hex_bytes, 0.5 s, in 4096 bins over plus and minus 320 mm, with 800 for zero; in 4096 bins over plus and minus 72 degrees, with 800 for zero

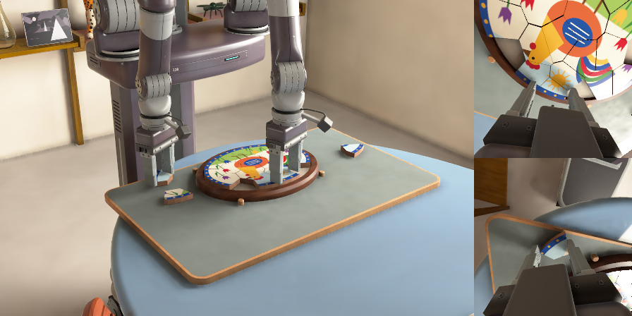R -181 652 1289, 0 100 0, 50 0 86, 55. L 109 633 1266, 0 100 0, 59 0 81, 65. Base. Camera 688, 0 43 90, 100 0 0

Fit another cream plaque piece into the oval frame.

75E8247237FB8006C18227D290578C7FC8027404DA800800800
